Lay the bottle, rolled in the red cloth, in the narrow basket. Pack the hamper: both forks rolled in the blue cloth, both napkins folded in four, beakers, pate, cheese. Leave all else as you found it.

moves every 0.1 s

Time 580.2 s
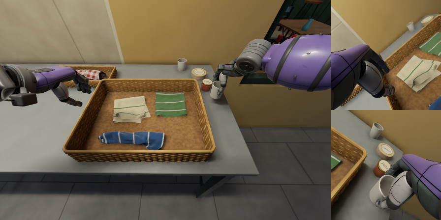C548 R557591364500600500501500600048t515515624i521577626m503579625r487572621e600529279 L433568323505597524479524405033t515477624i521429626m504429626r488428622e372531234 E500549

R499479499e502488497
R499480499e501487498
R500487500e500494500
Re500499500
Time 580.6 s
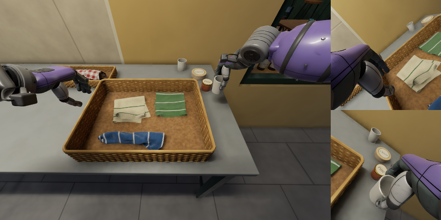C548 R556585363500600499501501600048t515515624i521577626m503579625r487572621e601524279 L433568323505597524479524405033t515477624i521429626m504429626r488428622e372530234 E500549

hold
hold
R496492498
R491484495
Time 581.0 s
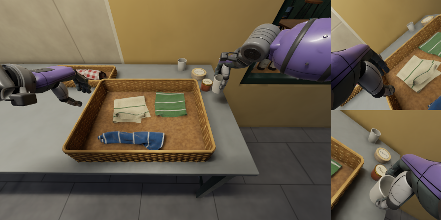C548 R555582363500600500501500600048t515515624i521577626m503579625r487572621e601524278 L433568323505597524479524405033t515477624i521429626m504429626r488428622e372531234 E500549

R488482493
R485486492
R481488491
R477491489
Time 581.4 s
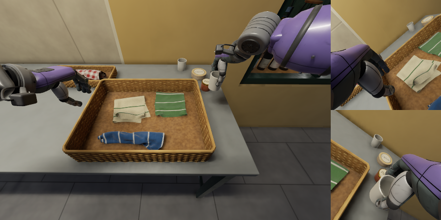C548 R548576359500600500501500600048t515515624i521577626m503579625r487572621e600521279 L433568323505597524479524405033t515477624i521429626m504429626r488428622e372531234 E500549

R474496488
R471498486e492494507
R470499485e490494508
R469499485e488495510
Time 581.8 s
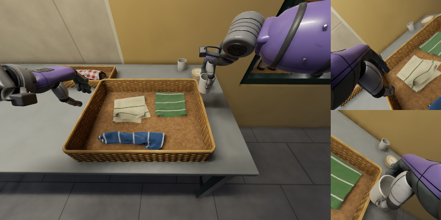C548 R536576353500600500501500600048t515515624i521577626m503579625r487572621e597519282 L433568323505597524479524405033t515477624i521429626m504429626r488428622e372531234 E500549

R469500485e487497510
R469499486e486497511
R469499485e484497511
R469500485e483496511
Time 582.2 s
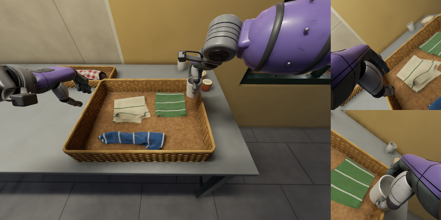C548 R523576347500600500501500600048t515515624i521577626m503579625r487572621e590518286 L433569323505597524479524405033t515477624i521429626m504429626r488428622e372531234 E500549

R470501485
R470502484
R471504484
R471505484i499494499m501496500
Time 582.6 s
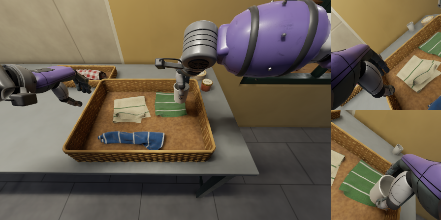C548 R511576341500600500501500600048t515515624i521577626m503579625r487572621e583518291 L433568323505597524479524405033t515477624i521429626m504429626r488428622e372531234 E500549

R472505485
R473506485e477500510
R473508484e478499509
R475509485
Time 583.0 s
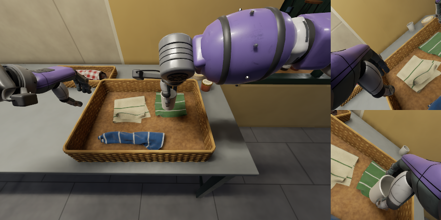C548 R498580333500600500501500600048t515515624i521578626m504579626r487572621e573518296 L433569323505597524479524405033t515477624i521429626m504429626r488428622e372531234 E500549

R477511486
R480512488
R485514491
R490517494
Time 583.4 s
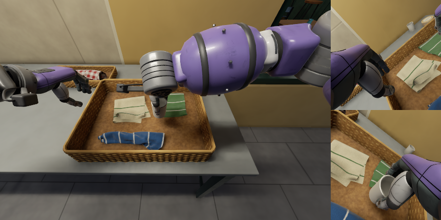C548 R490586328500600500501500600048t515515624i521578626m504579626r487572621e565521299 L433569323505597524479524405033t515477624i521429626m504429626r488428622e372531234 E500549

R495520497
R498522499e495510502
R499522499
R499521499
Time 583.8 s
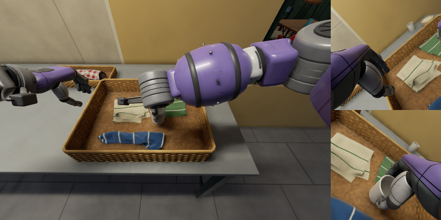C548 R489595328500600500501500600048t515515624i521578626m504579626r487572621e563526299 L433568323505597524479524405033t515477624i521429626m504429626r488428622e372531234 E500549

R500517500
R501513500
R500510500
R500509500
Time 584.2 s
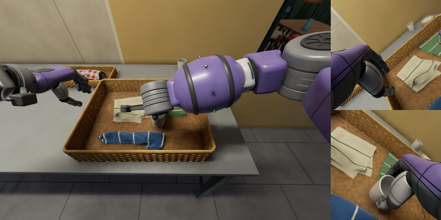C548 R489601328500600500501500600048t515515624i521578626m504579626r487572621e562530300 L433568323505597524479524405033t515477624i521429626m504429626r488428622e372531234 E500549

R500507500
R500505500
R500503500
R500503500
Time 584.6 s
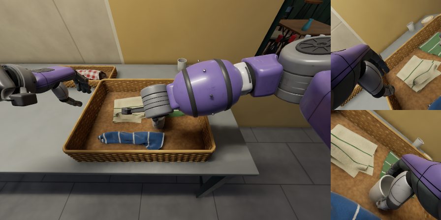C548 R489603328500600500501500600048t515515624i521578626m504579626r487572621e562532300 L433568323505597524479524405033t515477624i521429626m504429626r488428622e372531234 E500549

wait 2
R500501500t501509499i500495499m500496499
Rt500503500i500498500m500499500
Rt500499500i500501500m500501500r500501500
Rt500499500i500501500m500502500r500502500
Rt500498500i500502500m500502500r500503500
Rt500498500i500502500m500503500r500503500
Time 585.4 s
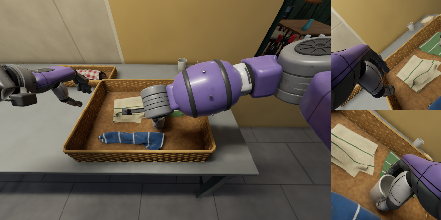C548 R489603328500600500501500600053t515513625i521580625m504581626r487575621e562532300 L433568323505597524479524405033t515477624i521429626m504429626r488428622e372531234 E500549

Rt500495500i500506500m500505500r500507500
Rt500495500r500510500
hold
Rr500505500
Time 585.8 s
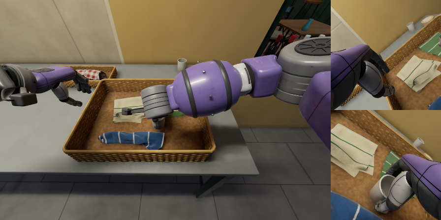C548 R489603328500600500501500600062t515509625i521585625m504586626r487584621e562532300 L433568323505597524479524405033t515477624i521429626m504429626r488428622e372531234 E500549

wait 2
Rm500499500
hold
Rt500497500i500503500m500503500r500503500
Rt500494500i500507500m500507500r500507500
Rt500494500
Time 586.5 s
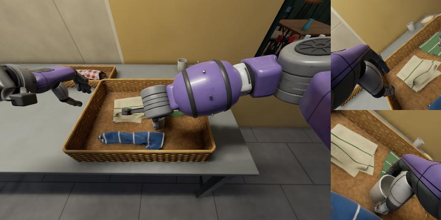C548 R489603328500600500501500600071t515504625i521590626m504590626r487591622e562532300 L433568323505597524479524405033t515477624i521429626m504429626r488428622e372531234 E500549

hold
hold
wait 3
R500498500
R500491500e500491500
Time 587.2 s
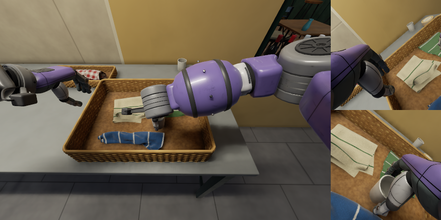C548 R489602328500600500501500600076t515501625i521592625m504592626r487593622e562532300 L433568323505597524479524405033t515477624i521429626m504429626r488428622e372531234 E500549

R500483500
R500480500
R500480500
R500480500
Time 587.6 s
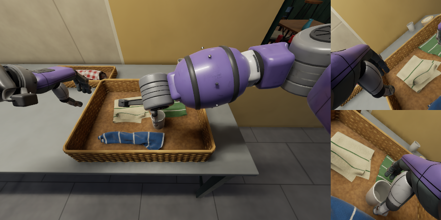C548 R489594328500600500501500600076t515501625i521592625m504592626r487593622e563527300 L433569323505597524479524405033t515477624i521429626m504429626r488428622e372531234 E500549

R500481500
R500488500
R500496500
hold
hold
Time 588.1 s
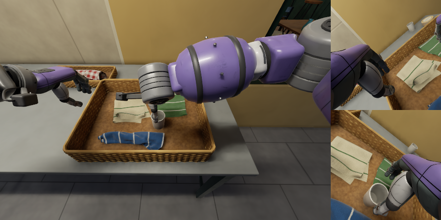C548 R489590328500600500501500600076t515501625i521592625m504592626r487593622e563525299 L433569323505597524479524405033t515477624i521429626m504429626r488428622e372531234 E500549

R504493506
R508485512e508488497
R510482515
R510484516
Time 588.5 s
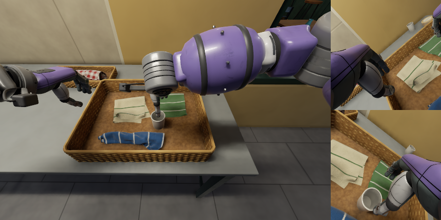C548 R492585332500600500501500600076t515501625i521592625m504592626r487593622e566522298 L433569323505597524479524405033t515477624i521429626m504429626r488428622e372531234 E500549

R512486518
R513487519
R515490523502500500500
R517494525
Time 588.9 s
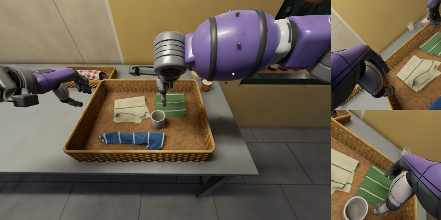C548 R497580340500600500501500600076t515501625i521592625m504592626r487593622e570520297 L433569323505597524479524405033t515477624i521429626m504429626r488428622e372531234 E500549

R519496528503500500500e511498496
R520497530503500500500
R521498531503500500500
R521499532503501500500
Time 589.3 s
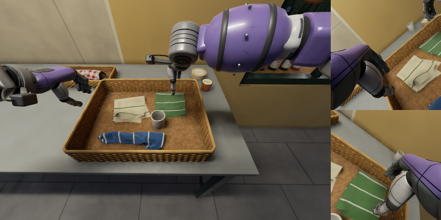C548 R506578353500600504501496600076t515501625i521592625m504592626r487593622e575519295 L433569323505597524479524405033t515477624i521429626m504429626r488428622e372531234 E500549

R521500531503501500500
R521499532503500500500e503501499
R522499533503500500500
R521499531503500500500
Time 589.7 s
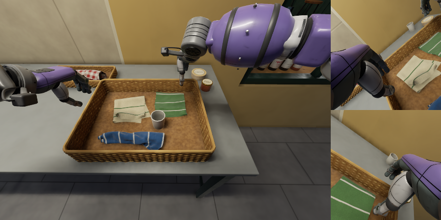C548 R515578368500600508501492600076t515501625i521592625m504592626r487593622e576521295 L433569323505597524479524405033t515477624i521429626m504429626r488428622e372531234 E500549

R521500531503500500500
R520499530503500500500
R512499518
hold
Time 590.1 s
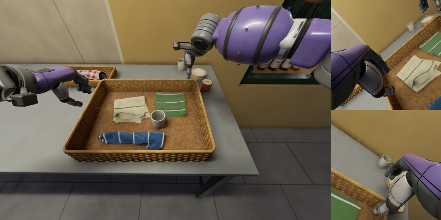C548 R523577379500599511501489599076t515501625i521592625m504592626r487593622e575523295 L433569323505597524479524405033t515477624i521429626m504429626r488428622e372531234 E500549

R500500500501500500500
R500500500
B501500500
B508501500
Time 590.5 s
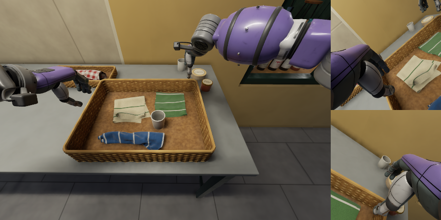C548 R523577379500599512501488599076t515501625i521592625m504592626r487593622e576523295 L433569323505597524479524405033t515477624i521429626m504429626r488428622e372531234 E500549

B521502499
B535503498
B547504498
B556504498
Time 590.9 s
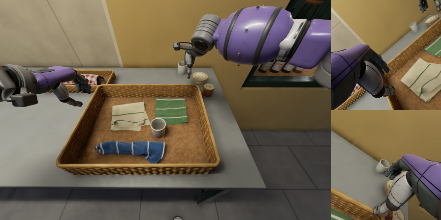C548 R523577379500599512501488599076t515501625i521592625m504592626r487593622e575523298 L433569323505597524479525405033t515477624i521429626m504429626r488428622e372531237 E500549

B561505497
B560505497
B553504498
B544503498
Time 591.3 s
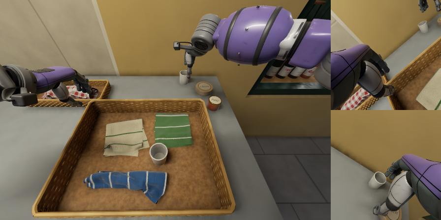C549 R523578379500599511501489599076t515501625i521592625m504592626r487593622e576523297 L433569323505597524479524405033t515477624i521429626m504429626r488428622e372531236 E500549

R500498497 B532503498
B518502499
hold
hold
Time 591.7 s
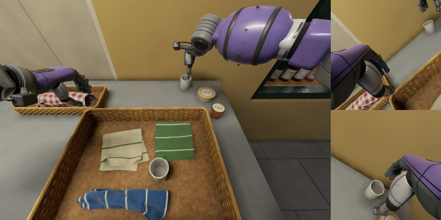C549 R523578379500599511501489599076t515501625i521592625m504592626r487593622e576523294 L433569323505597523479524405033t515477624i521429626m504429626r488428622e372530233 E500549

hold
hold
hold
hold
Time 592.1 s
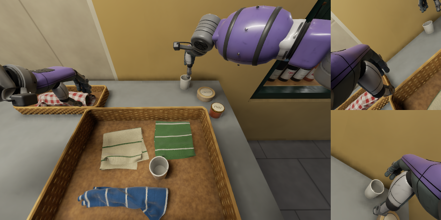C548 R523578379500599512501488599076t515501625i521592625m504592626r487593622e576523295 L433569323505597524479524405033t515477624i521429626m504429626r488428622e372531234 E500549

hold
R501505506
R502510513
R502512516499499500500
